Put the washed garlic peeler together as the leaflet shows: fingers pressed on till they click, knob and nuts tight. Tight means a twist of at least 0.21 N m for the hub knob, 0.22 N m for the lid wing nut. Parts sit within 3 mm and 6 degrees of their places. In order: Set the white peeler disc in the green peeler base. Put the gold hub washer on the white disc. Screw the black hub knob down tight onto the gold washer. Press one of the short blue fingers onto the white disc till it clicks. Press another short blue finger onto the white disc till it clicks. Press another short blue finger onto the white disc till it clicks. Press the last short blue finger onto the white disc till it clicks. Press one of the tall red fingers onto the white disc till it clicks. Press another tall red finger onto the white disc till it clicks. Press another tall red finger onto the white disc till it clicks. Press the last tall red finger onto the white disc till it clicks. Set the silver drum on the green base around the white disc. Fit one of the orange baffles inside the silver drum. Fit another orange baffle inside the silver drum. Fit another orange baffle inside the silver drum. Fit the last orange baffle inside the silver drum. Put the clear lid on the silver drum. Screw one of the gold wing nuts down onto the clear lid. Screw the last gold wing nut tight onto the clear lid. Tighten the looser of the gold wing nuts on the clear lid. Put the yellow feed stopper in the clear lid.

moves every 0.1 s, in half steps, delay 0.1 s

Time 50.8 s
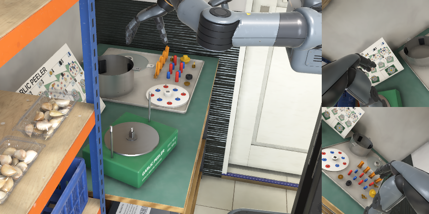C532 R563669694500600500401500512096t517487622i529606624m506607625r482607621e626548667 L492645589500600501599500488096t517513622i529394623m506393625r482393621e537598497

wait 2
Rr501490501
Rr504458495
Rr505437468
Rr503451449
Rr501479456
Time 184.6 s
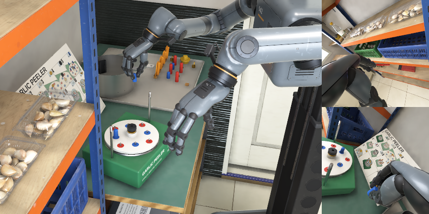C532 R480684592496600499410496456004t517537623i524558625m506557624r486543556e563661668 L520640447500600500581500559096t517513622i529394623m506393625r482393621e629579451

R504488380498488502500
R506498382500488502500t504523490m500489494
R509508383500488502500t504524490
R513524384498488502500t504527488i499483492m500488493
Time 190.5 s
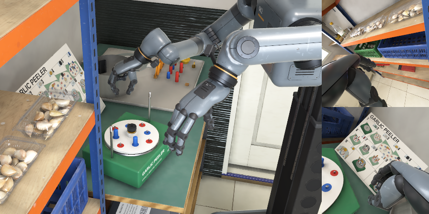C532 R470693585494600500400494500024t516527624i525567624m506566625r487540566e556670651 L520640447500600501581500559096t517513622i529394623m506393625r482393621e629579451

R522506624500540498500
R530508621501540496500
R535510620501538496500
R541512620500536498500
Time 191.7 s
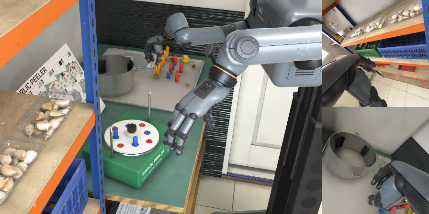C532 R501703664499600500434499575024t516527624i525567624m506566625r487540566e607664671 L520640447500600501581500559096t517513622i529394623m506393625r482393621e629579451

R561542593500526498500
R546546572500522498500
R523550536
R506542510
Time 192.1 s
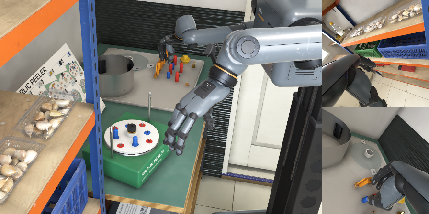C532 R513712682500600499449500586024t516527624i525567624m506566625r487540566e616663669 L521640447500600501581500559096t517513622i529394623m506393625r482393621e629579451

R502522500
R500506500
hold
hold
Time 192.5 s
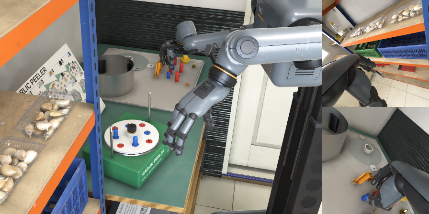C532 R513717682500600500449500586024t516527624i525567624m506566625r487540566e617664668 L520640447500600501581500559096t517513622i529394623m506393625r482393621e629579451

hold
hold
R504522501500502500500
R508544502e503504495
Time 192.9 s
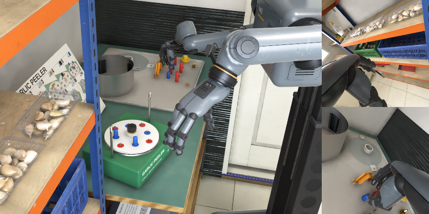C532 R513719683500600500449500586024t516527624i525567624m506566625r487540566e617664668 L520640447500600501581500559096t517513622i529394623m506393625r482393621e629579451

R506550501
R502544502
R500526500
R500508500
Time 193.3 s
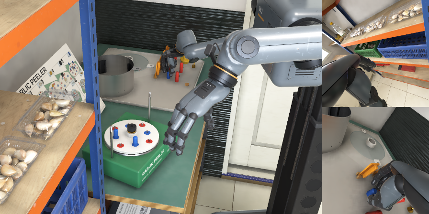C532 R514728683500600500449500586024t516527624i525567624m506566625r487540566e617665667 L520640447500600501581500559096t517513622i529394623m506393625r482393621e629579451

hold
hold
Rt500503500i500499500m500497500
Rt500505500i500497500m500495500
Ri500497500m500495500
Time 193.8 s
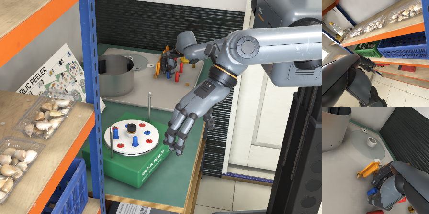C532 R514728683500600500449500586019t516529624i525566624m506564625r487540566e616666666 L520640447500600501581500559096t517513622i529394623m506393625r482393621e629579451

Rt500505500i500496500m500495500
Rt500504500i500496500m500495500
Rt500504500i500496500m500495500
Ri500496500m500497500
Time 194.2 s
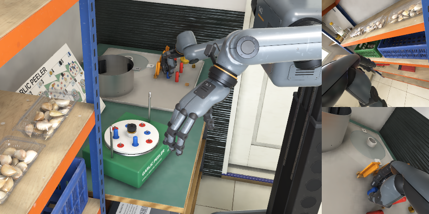C532 R514728683500600500449500586010t516533624i525562624m506559625r487540566e617666666 L520640447500600501581500559096t517513622i529394623m506393625r482393621e629579451

Rt500499500i500496501m500500499
Ri500496500
Rt502515496i500496498m500493497r500500499
Rt504528489i499491495m500487494r500500497
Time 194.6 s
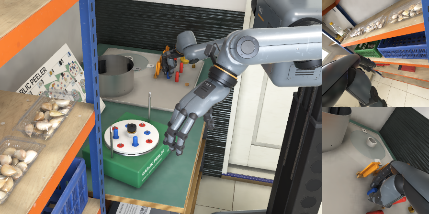C532 R514728683500600500449500586009t516532624i524558625m506558624r487540566e617666666 L520640447500600501581500559096t517513622i529394623m506393625r482393621e629579451

Rt504528489i499490496m500487495
R500496500t503525490i499488496r500500497
R498474500t503523490i499487495m500488494r500500497
R498446500r500500497
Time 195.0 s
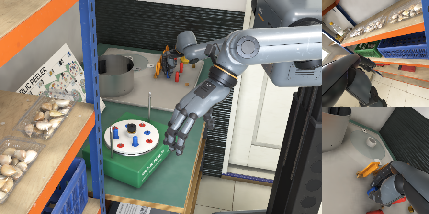C532 R514727683500600500449500586005t517537623i525560625m506556625r487540563e617666666 L520640447500600501581500559096t517513622i529394623m506393625r482393621e629579451

R493420492500498500500t503525489i499486494m500487493r500500497e500482518
R482406480500494500500r500500497e487482524
R459416456500486500500t503528487i499485494m500486492e463494520
R439436435502480500500t504531485i499483493m500484491r500501498e439504517
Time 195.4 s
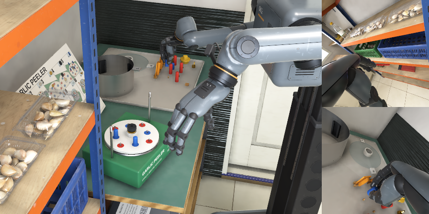C532 R511709679499600500446500584004t517537623i525559624m506556624r487540559e616663670 L521640447500600501581500559096t517513622i529394623m506393625r482393621e629579451

R427450422502476500500t504532484e425508514
R426456420500474500500r500501499e418508510
R426458418500474500500m500483491r500501499
R429462415500472500500
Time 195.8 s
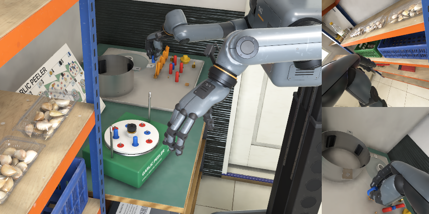C532 R495698662499600501432499573004t516537623i525559624m506556624r487541557e601664673 L520640447500600501581500559096t517513622i529394623m506393625r482393621e629579451

R432470411502470502500
R432476407500470502500
R433482403500470502500
R438486402500468502500
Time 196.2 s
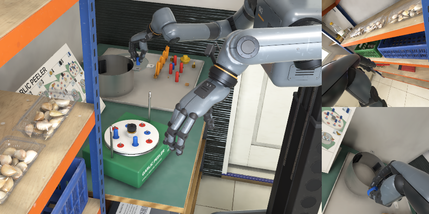C532 R480692642498600502417498556004t516537623i525559624m506556624r487542557e581666670 L521640447500600500581500559096t517513622i529394623m506393625r482393621e629579451

R445488398500466502500e428498474
R452490393500466502500e433496471
R463492389500464502500
R474494386499462504500
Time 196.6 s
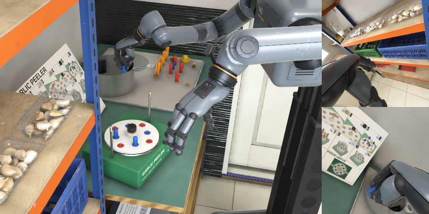C532 R468690619497600502406497533004t516537623i525559624m506556624r487542557e565666664 L520640447500600500581500559096t517513622i529394623m506393625r482393621e629579451

R489498385499462504500
R499500383500462502500
R511502384500460502500
R519506385498460502500e476504470
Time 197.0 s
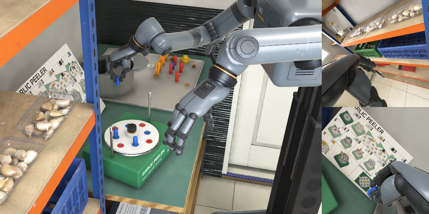C532 R466689590495600502400495501004t516537623i525559624m506556624r487542557e553667653 L520640447500600500581500559096t517513622i529394623m506393625r482393621e629579451

R529508388498462502500e478502471
R535508389498462502500e480504469
R540508392497462503500
R540510402500466502500
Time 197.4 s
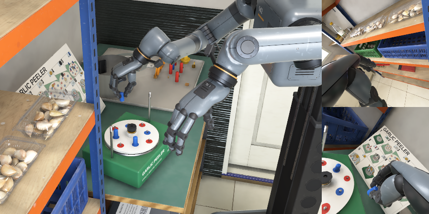C532 R472691569494600500403494475004t516537623i525559624m506556624r487542557e549667648 L520640447500600501581500559096t517513622i529394623m506393625r482393621e629579451

R529518433500476502500
R516526465498488500500
R507520487498496500500t505531485i499482492m500482490r500501500
R500510498
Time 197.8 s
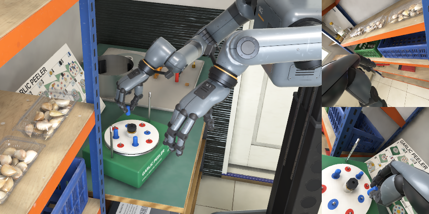C532 R478695555493600499408493461004t516537623i525559624m506556624r487542557e548669642 L520640447500600501581500559096t517513622i529394623m506393625r482393621e629579451

hold
hold
hold
R502518502500500502500
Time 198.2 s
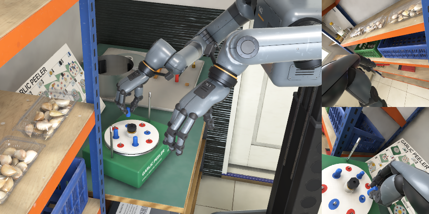C532 R478696556493600498408493461004t517537623i525559624m506556624r486543557e548669642 L520640447500600501581500559096t517513622i529394623m506393625r482393621e629579451

R501536504
R501540506500500502500
R501532504
R502526500
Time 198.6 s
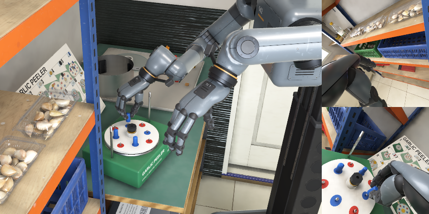C532 R478703556492600498408491461004t517537623i525559624m506556624r486543557e551671643 L520640447500600501581500559096t517513622i529394623m506393625r482393621e629579451

R500520498
R500520500
R500520502
R500520502
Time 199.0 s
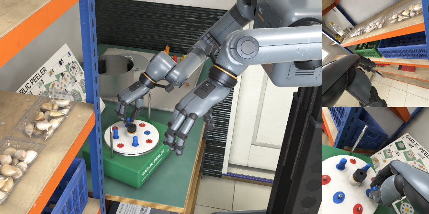C532 R478707556491600498409491461004t517537623i525559624m506555624r486543557e552672643 L521640447500600501581500559096t517513622i529394623m506393625r482393621e629579451

R500528502
R500530502500500498500
Rt505533483i499484493m500484491
R500520502
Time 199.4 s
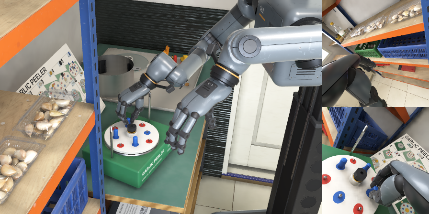C532 R478707556489599497409489461004t517537623i525559624m506555624r486543557e553672643 L521639447499600500581500559096t517513622i529394623m506393625r482393621e629579451

R500510502
R498502500e493494505
R498494500
R500492500
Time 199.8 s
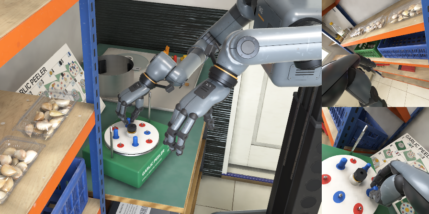C532 R478707556491600498409491461004t517538623i525560624m506556624r486543557e552672644 L520640447500600501581500559096t517513622i529394623m506393625r482393621e629579451

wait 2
Rt503525489i499487495m500487493
Rt501509497i500495499m500496498
Rt500499500i500501500m500501500
R500494500t500499500i500501500m500501500
